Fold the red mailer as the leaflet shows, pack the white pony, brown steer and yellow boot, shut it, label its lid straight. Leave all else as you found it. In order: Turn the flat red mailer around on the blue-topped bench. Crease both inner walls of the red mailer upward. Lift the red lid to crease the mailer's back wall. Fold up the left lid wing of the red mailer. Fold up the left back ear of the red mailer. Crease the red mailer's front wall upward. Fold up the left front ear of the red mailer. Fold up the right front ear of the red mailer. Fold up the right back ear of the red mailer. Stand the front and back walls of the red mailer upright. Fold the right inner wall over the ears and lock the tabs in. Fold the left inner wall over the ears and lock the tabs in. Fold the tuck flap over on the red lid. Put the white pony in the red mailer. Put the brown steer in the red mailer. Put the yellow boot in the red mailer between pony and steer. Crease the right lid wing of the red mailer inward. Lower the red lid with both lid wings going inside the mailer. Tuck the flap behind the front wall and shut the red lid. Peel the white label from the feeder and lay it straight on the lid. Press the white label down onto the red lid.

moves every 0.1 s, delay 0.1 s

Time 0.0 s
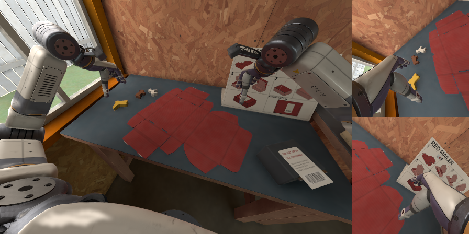C546 R565567349500600500529500596096t515488623i521606624m504606625r487607622l472604602e616555278 L434568363500600500471500404096t515512623i521394624m504394625r487393622l472396602e381575300

hold
R500499500 L500499500
R500496500e500496500 L500496500e500496500
R500492500e500492500 L500492500e500492500
R500487500e500487500 L500487500e500487499
R500483500e500483500 L500483500e500483499
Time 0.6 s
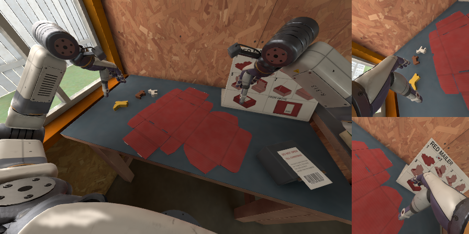C546 R565566349500600500529500596096t515488623i521606624m504606625r487607622l472604602e616554277 L434568363500600500471500404096t515512623i521394624m504394625r487393622l472396602e381575300

R500479500e500479500 L500479500e500479499
R500476500e500476500 L500476500e499476500
R500472500e500474501 L500473500e500475502
R500472500e499474501 L500472500e501475503
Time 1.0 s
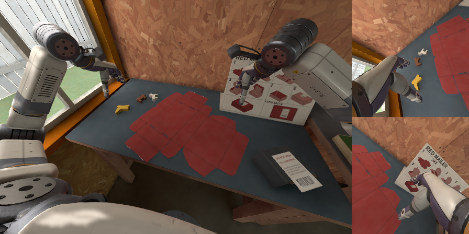C546 R565567349500600500529500596096t515488623i521606624m504606625r487607622l472604602e615555278 L434569363500600500471500404096t515512623i521394624m504394625r487393622l472396602e381576300

R500473500e499475501 L500473500e501476502
R500476500e500476500 L500475500e500476501
R500479500e500478500 L500479500e500479500
R500480500e500479500 L500480500e500480499
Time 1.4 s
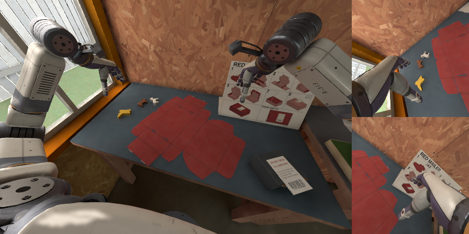C546 R565565349500600500529500596096t515488623i521606624m504606625r487607622l472604602e615553278 L434567363500600500471500404096t515512623i521394624m504394625r487393622l472396602e381575301

R500477500e500477500 L500477500e500478500
R500479500e500478500 L500478500e500478499
R500478500e500478500 L500478500e500477499
R500477500e500477500 L500478500e500477499
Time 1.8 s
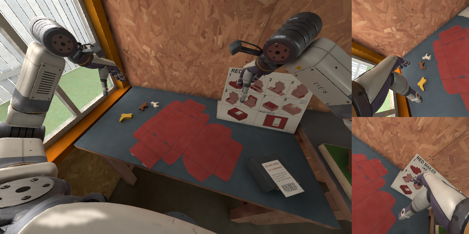C546 R565565349500600500529500596096t515488623i521606624m504606625r487607622l472604602e615553278 L434567363500600500471500404096t515512623i521394624m504394625r487393622l472396602e381575301

R500474500e500475500 L500475500e500475500
R500475500e500475500 L500475500e500475500
R500475500e500475500 L500474500e500475501
R500477500e500477500 L500477500e500477500
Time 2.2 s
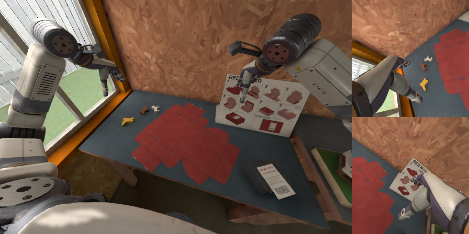C546 R565565349500600500529500596096t515488623i521606624m504606625r487607622l472604602e615554278 L434567363500600500471500404096t515512623i521394624m504394625r487393622l472396602e381575301

R500478500e500478500 L500478500e500478500
R500478500e500478500 L500478500e500478500
R500478500e500478500 L500478500e500478500
R500479500e500478500 L500479500e500478499
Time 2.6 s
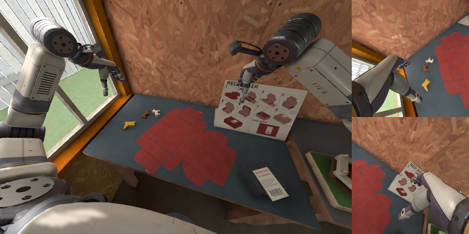C546 R565565349500600500529500596096t515488623i521606624m504606625r487607622l472604602e615554278 L434567363500600500471500404096t515512623i521394624m504394625r487393622l472396602e381575301

R500477500e500476500 L500477500e500476500
R500478500e500477500 L500478500e500477500
R500478500e500478500 L500478500e500478500
R500478500e500478500 L500478500e500478500
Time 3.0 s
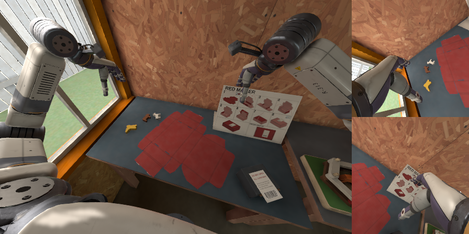C546 R565565349500600500529500596096t515488623i521606624m504606625r487607622l472604602e615553278 L434567363500600500471500404096t515512623i521394624m504394625r487393622l472396602e381575301

R500477500e500478500 L500478500e500478500
R500478500e500478500 L500478500e500478500
R500478500e500478500 L500478500e500478500
R500478500e500478500 L500478500e500477500
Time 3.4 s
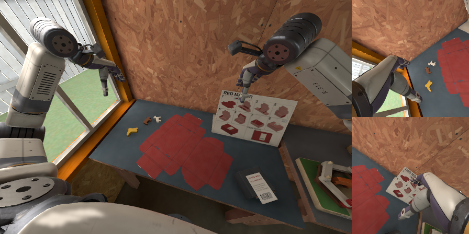C546 R565565349500600500529500596096t515488623i521606624m504606625r487607622l472604602e615553278 L434567363500600500471500404096t515512623i521394624m504394625r487393622l472396602e381575301

R500479500e500479500 L500479500e500479500
R500480500e500480500 L500480500e500479499
R500482500e501480499 L500482500e499479498
R500486500e501483499 L500486500e498482497
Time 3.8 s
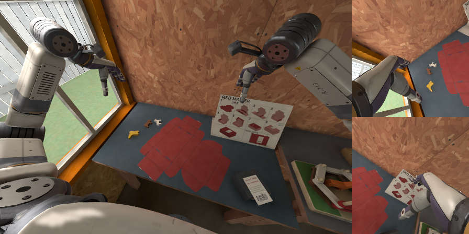C546 R565565349500600500529500596096t515488623i521606624m504606625r487607622l472604602e615554278 L434567363500600500471500404096t515512623i521394624m504394625r487393622l472396602e381575301

R500491500e501489499 L500490500e499488498
R500494500 L500494500
R500498500
hold
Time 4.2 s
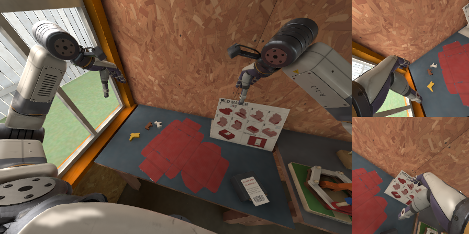C546 R565567349500600500529500596096t515488623i521606624m504606625r487607622l472604602e616555278 L434568363500600500471500404096t515512623i521394624m504394625r487393622l472396602e381575300

hold
hold
hold
R499500500
R496503501499500503500
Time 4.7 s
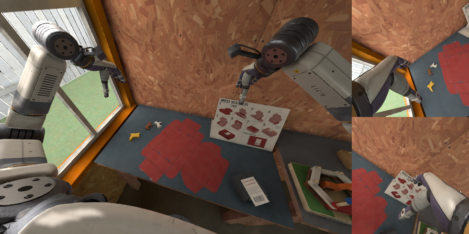C546 R565567349500600500529500596096t515488623i521606624m504606625r487607622l472604602e616554278 L434568363500600500471500404096t515512623i521394624m504394625r487393622l472396602e381575300

R489507501498500507500e500503500
R482513501497500511500e500504500
R474517500496501516500e500506500
R466522499494503521500e497510502
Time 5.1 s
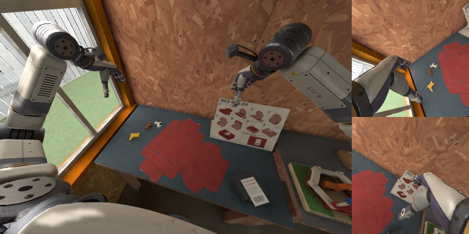C546 R559570349489599497529506596096t515488623i521606624m504606625r487607622l472604602e615555278 L434568363500600500471500404096t515512623i521394624m504394625r487393622l472396602e381575300

R459523497492504526500e498512501
R453524495488506531500e497515501
R447524492484509535500e497517501
R443519490480512539500e496518501
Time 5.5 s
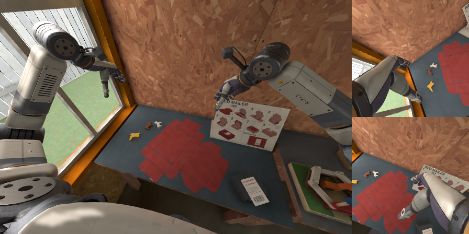C546 R541579347453587487529529591096t515488623i521606624m504606625r487607622l472604602e614560279 L434569363500600500471500404096t515512623i521394624m504394625r487393622l472396602e381576300

R442515488475515542500e496520500
R443509489469519545500e495522500
R446504492463523546500e495522499
R452500497457525547500e494525498
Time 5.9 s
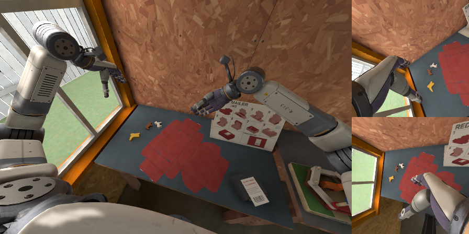C546 R519583343415548479520567572096t515488623i521606624m504606625r487607622l472604602e612568279 L434569363500600500471500404096t515512623i521394624m504394625r487393622l472396602e381575300

R460497504450528547500e493527497
R469500512443530547500e492528497
R479505521438531545500e492527496
R489514528435531543500e492526495
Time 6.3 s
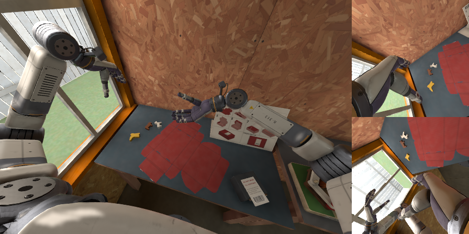C546 R501580347405473514474596505096t515488623i521606624m504606625r487607622l472604602e609578278 L434568363500600500471500404096t515512623i521394624m504394625r487393622l472396602e381575300

R497526532431531543500e491527494
R504540533429531542500e490527493
R509554531428531540500e489527492
R510565524430531538500e489526492
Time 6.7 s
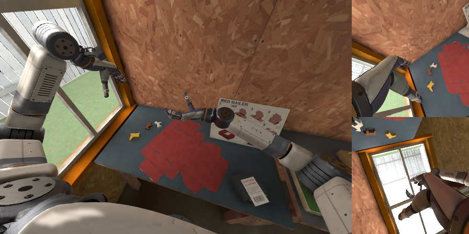C546 R502591362445474580419541458096t515488623i521606624m504606625r487607622l472604602e606588276 L434569363500600500471500404096t515512623i521394624m504394625r487393622l472396602e381576300

R510574514432531537500
R508578505436531534500
R505576495442530529500
R501572486448530525500
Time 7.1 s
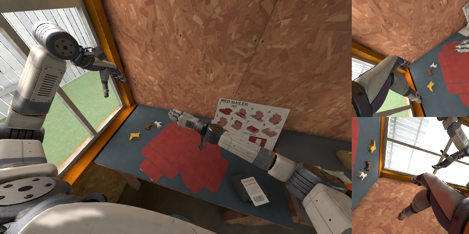C546 R507623368482540590406468495096t515488623i521606624m504606625r487607622l472604602e601597274 L434568363500600500471500404096t515512623i521394624m504394625r487393622l472396602e381575300

R499564480454528521500e486519494
R496557475459526517500e486516496
R496548474465524514500e488511498
R495541473470522511500e488511498
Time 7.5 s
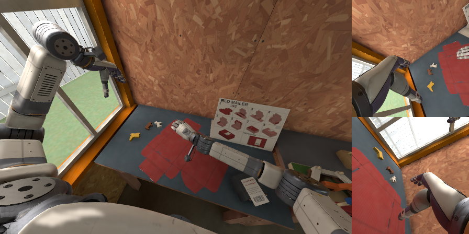C546 R507647360492580560423457547096t515488623i521606624m504606625r487607622l472604602e595605272 L434568363500600500471500404096t515512623i521394624m504394625r487393622l472396602e381575300

R496533475475519508500e489509498
R495527476479516505500e490508499
R496521480483513504500e491506500
R497517483486511503500e493505500
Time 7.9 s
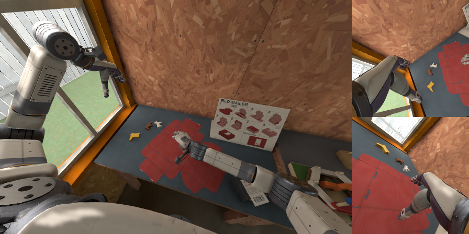C546 R505663347493596527447473581096t515488623i521606624m504606625r487607622l472604602e591609271 L434568363500600500471500404096t515512623i521394624m504394625r487393622l472396602e381575300

R498511488490508502500e495503500
R498506492494505501500e496502500
R499503496e498500500
hold
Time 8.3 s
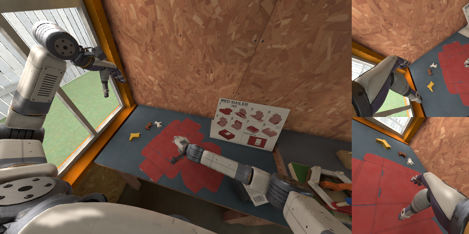C546 R504667342492598516457483588096t515488623i521606624m504606625r487607622l472604602e589610271 L434568363500600500471500404096t515512623i521394624m504394625r487393622l472396602e381575300

hold
hold
R500504501 L513517507501501500500e497499497
R500508500 L526534513502503499500e502508499
R500510500 L534546517502504499500e509519503
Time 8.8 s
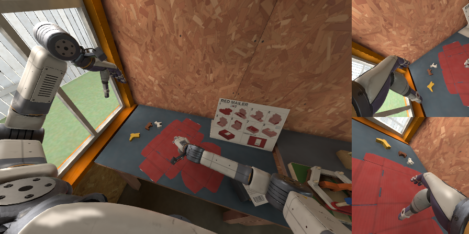C546 R504668342492598516457483588096t515488623i521606624m504606625r487607622l472604602e589610271 L436570364500600501470501404096t515512623i521394624m504394625r487393622l472396602e380575300

R500509500 L535545518502504499500
R500508501 L535545518502504499500
R500506500 L534544517502503499500
R500504500 L533544517502503499500
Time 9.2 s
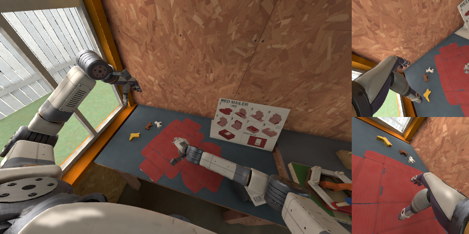C546 R504671342492598515457483588096t515488623i521606624m504606625r487607622l472604602e588612270 L447586370501600502466503406096t515512623i521394624m504394625r487393622l472396602e385583302

R500504499 L533544517503503499500
R500504500 L534545517503504499500
R500504500 L534544517502504499500
R500504500 L534544517502504499500
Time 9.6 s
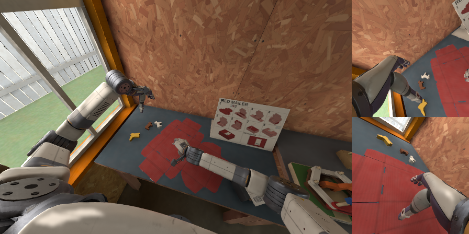C546 R504673342492598516457483588096t515488623i521606624m504606625r487607622l472604602e587612269 L463605378503600506461506408096t515512623i521394624m504394625r487393622l472396602e394594304

R500504500 L534544517503503499500
R500504500 L533545517503503499500
R500504500 L533544517502504499500
R500504500 L533544517502504499500
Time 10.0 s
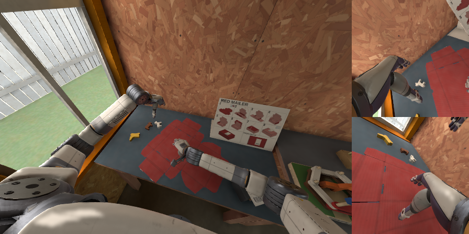C546 R504674342492598516457483588096t515488623i521606624m504606625r487607622l472604602e587613269 L475621384504600508457509410096t515512623i521394624m504394625r487393622l472396602e405603306

R500504500 L533544517503503499500
R500504500 L534544517503503499500
R500504500 L534544517502504499500
R500504500 L533543518502504499500
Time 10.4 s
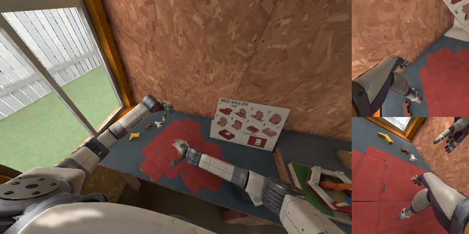C546 R504676342492598516457483588096t515488623i521606624m504606625r487607622l472604602e586614269 L490641391506599510452512413096t515512623i521394624m504394625r487393622l472396602e417609307

R500504500 L533544518503503499500
R500504500 L533544518503503499500
R500504500 L532543517503503499500
R500505500 L528541516502503499500
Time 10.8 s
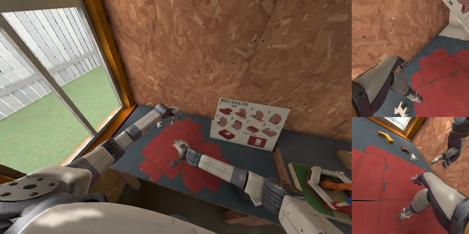C546 R504678342492598516457483588096t515488623i521606624m504606625r487607622l472604602e585614268 L503658398508599513448515416096t515512623i521394624m504394625r487393622l472396602e432613310

R501505500 L523537512502502499500
R500504500 L513531508
R500504500 L505525503
R499504500 L499522501
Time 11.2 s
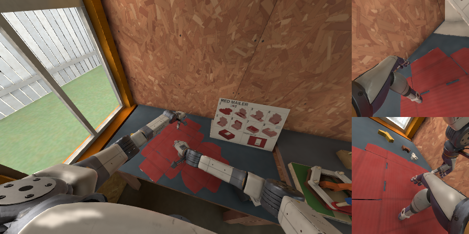C546 R504680342492598516457483588096t515488623i521606624m504606625r487607622l472604602e585615268 L513673403509599514446517418096t515512623i521394624m504394625r487393622l472396602e446612312

R500504500 L499520500
L500514500
hold
L499503500
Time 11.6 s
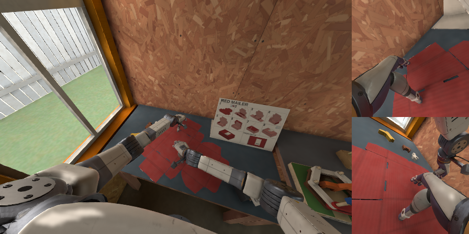C546 R504681342492598516457483588096t515487623i521606624m504606625r487607622l472604602e584615268 L513680403510598515446518418096t515513623i521394624m504394625r487393622l472396602e451612312

hold
Rt501500500
R498502495 L494503495
R493502487500498500500 L485503485500499500500t501498501
R489502480500497500500 L477503476
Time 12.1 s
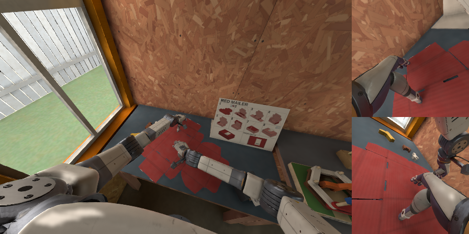C546 R503681342492599515457483588096t515488623i521606624m504606625r487607622l472604602e584615268 L513680403509598515446517418096t515513623i521394624m504394625r487393622l472396602e450612312

R487502478501496500500e501504493 L474503471500498499500
R488502477501496500500 L474503471500498499500t501500500
R489502477500496500500 L476503471500498500500t501501500
R491502477500496500500t501502501 L476504471500498500500t501503499
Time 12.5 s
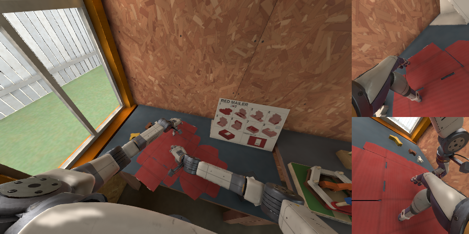C546 R498681333492599515452483586096t515486622i521606624m504606625r487607622l472604602e585617266 L503680392509599515448517417096t515510624i521394624m504394625r487393622l472396602e437619304

R492502477500497500500t501503501 L477504470500498500500
R492502476501497501500 L476503470500498500500t502503499
R492501475500496501500t500505502 L476503470500498500500t502503499e470506474
R495501476501496500500 L475503471500497500500t503504499e470504474
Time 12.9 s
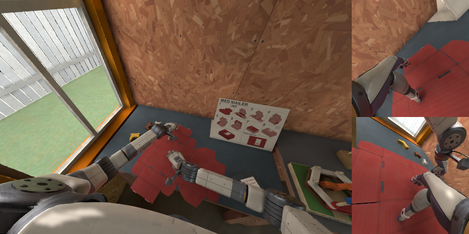C546 R495681323491599514448483584096t516485622i521606624m504606625r487607622l472604602e585619262 L494681381508599515450517415096t514510623i521394624m504394625r487393622l472396602e425623294

R497502476500497500500t500505502 L474503472500497499500e472502473
R501502477500498500500 L474503473500496499500t503504499e474501472
R508502480t499504501 L472503474500496500500e476500472
R511502486 L478503479500497500500
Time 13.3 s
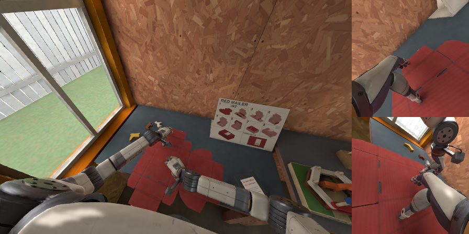C546 R494681314491599514444483581096t516488623i521606624m504606625r487607622l472604602e587621257 L484681371508598515453518413096t516513623i521394624m504394625r487393622l472396602e414624284

L487503488
R503502499
Rt500499500 Lt499500500
Lt499499500
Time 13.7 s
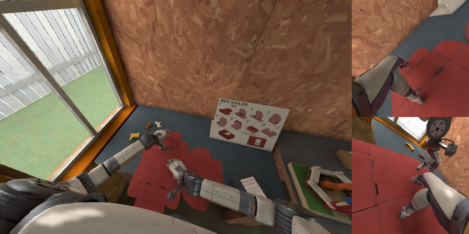C546 R496681311491599514444483581096t515491624i521606624m504606625r487607622l472604602e590621254 L480681366508598515455517412096t517515622i521394624m504394625r487393622l472396602e409624278

R502502501501501500500t500499500 L496502500t498498501
R509502507501503500500t500499499 L486502498500497500500
R516502514501505500500t499498499 L475502495501495500500t497497501
R520503519500505500500e508495503 L470502488501495500500
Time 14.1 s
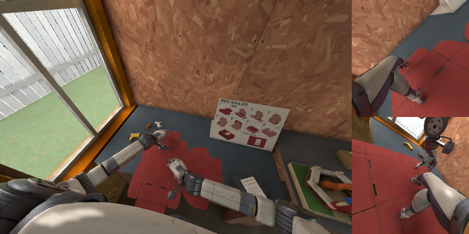C546 R498681313491599514446483583096t516490624i521606624m504606625r487607622l472604602e591621254 L477681366508599515457517411096t518514622i521394624m504394625r487393622l472396602e408624278

R519503520500505500500t498497499e507494504 L472502481501496500500t496497501
R518503522501505500500e505495505 L478503475500497500500t495498500
R516502523501505500500 L482503471500498501500t495499500
R517502524501505500500t497500500 L486503468500498501500
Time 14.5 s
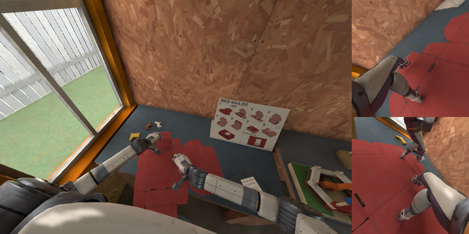C546 R505681320492599515452483586096t516486622i521606624m504606625r487607622l472604602e593619256 L468680358507599516462517409096t515511623i521394624m504394625r487393622l472396602e401622269

R517502523501505501500 L489503467
R518502521501505500500 L491502466
R517501521501505500500t498504501 L491502466501499500500
R512501523 L492502466t501501500
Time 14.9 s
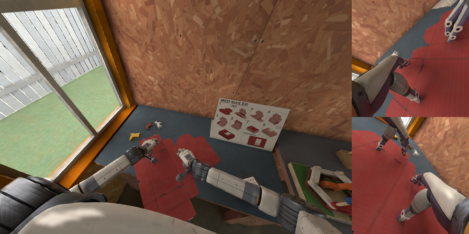C546 R511681329493599515458483589096t515485622i521606624m504606625r487607622l472604602e594617257 L464681345506599515463517409096t513511623i521394624m504394625r487393622l472396602e396621258

R505502526501502500500t498504501 L493503466
R501502528501502500500 L497503466500501500500t501502499
R500502526t498504501e491495515 L501503469500502500500
R501502518t498505501 L503503479
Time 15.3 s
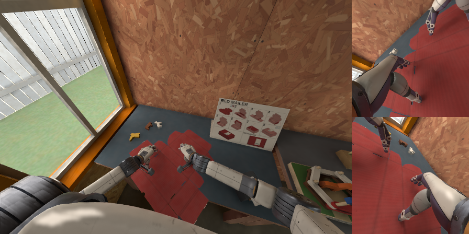C546 R513681338493599515461483591096t515486622i521606624m504606625r487607622l472604602e592616262 L462680333506599515463517409096t514511623i521394624m504394625r487393622l472396602e394619246

Rt498505501 L502503491501501500500t501502500
R501502502t498505501
Lt501501500
Rt498505501
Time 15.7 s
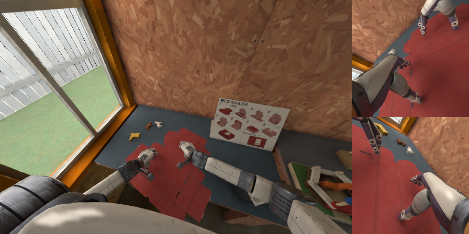C546 R513681341493599516461483591096t515488623i521606624m504606625r487607622l472604602e591614265 L463681329506599516462517409096t514513623i521394624m504394625r487393622l472396602e393618242

Rt499505501 Lt501500500
Rt499505501 Lt501500500
Rt499505501
hold
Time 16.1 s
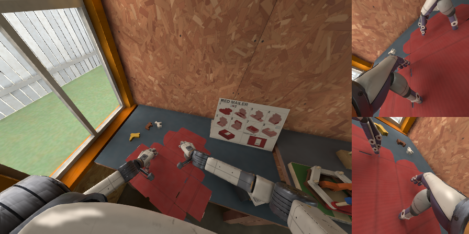C546 R513681341493599516461483591096t515489623i521606624m504606625r487607622l472604602e591614265 L463681329506599515462517409096t515513623i521394624m504394625r487393622l472396602e393618242

Rt499503500
Lt501499500
Rt500502500 Lt501498500
hold
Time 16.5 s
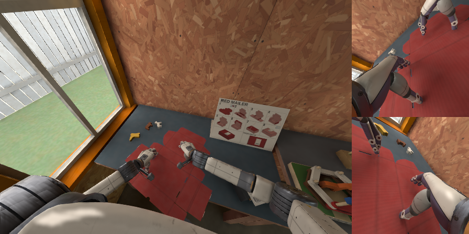C546 R513680341493599516461483591096t514491623i521606624m504606625r487607622l472604602e591614265 L463681329506599515462517409096t515513622i521394624m504394625r487393622l472396602e393618242

L499502500t501497501
R500503502 Lt501496501
R504503510500501500500 L506502498501502499500t501495501
R508503522500503500500t500502501 L514502495501505499500t501494501
R510503531501503501500 L521503494501506499500
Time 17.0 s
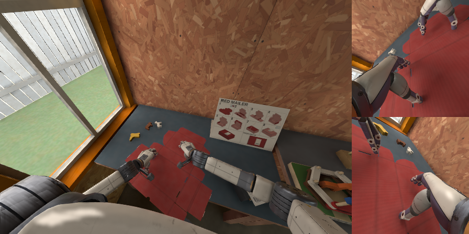C545 R514681342494599515462483591096t515490623i521606624m504606625r487607622l472604602e591614266 L463680329506599515461517409096t515512623i521394624m504394625r487393622l472396602e393618242

R509502533501503501500t501503501 L523503496501507500500t502498500
R508502533501503500500 L524503498501507500500
R507502533501503500500 L523503501501506500500
R504502524 L516503502501504499500
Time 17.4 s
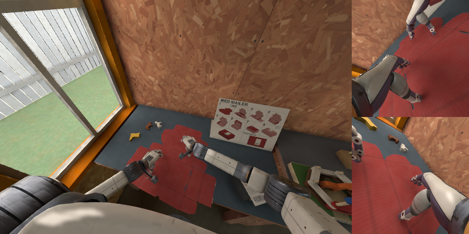C546 R517681354494599515465484592096t515489623i521606624m504606625r487607622l472604602e587611271 L472680326508599515452516414096t514509623i521394624m504394625r487393622l472396602e395620246

hold
Lt502499501
hold
hold
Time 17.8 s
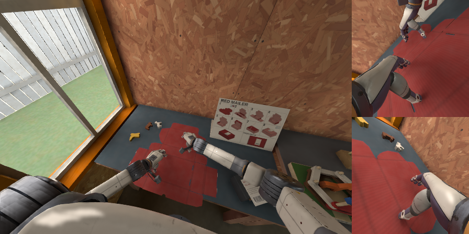C546 R518681360494599515467484593096t515490623i521606624m504606625r487607622l472604602e584610274 L476680327508599514449517416096t515509623i521394624m504394625r487393622l472396602e396621248

Lt503499500
hold
hold
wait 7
R505488494501497500500t500518503i500489501m500488500r500488500l500491505e515492500 L495489501500504500500t501488503i500511501m500512500r500512500l500509504
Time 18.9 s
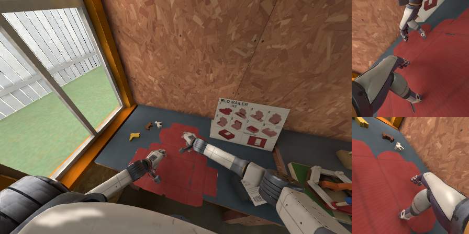C546 R518680360494599516467483593096t515490623i521606624m504606625r487607622l472604602e584610274 L476680327509599514449517416096t515509623i521394624m504394625r487393622l472396602e396621248

R510476485501493500500t500517502 L489477503500510500500t500488502
R519478472500487500500i500487500m500488500r500489500l501491504 L480477507501519500500t499491501i500513500m500512500r500511500l500507503
R524491459499482500500t500501499i500491500m500490500r500490500l501492503 L473491506500526500500i500509500m500510500r500510500l501508503
R526499458499482500500t499501499i500495500m500495500r500495500l500498501 L471499506500526500500t499498500i500505500m500505500r500505500
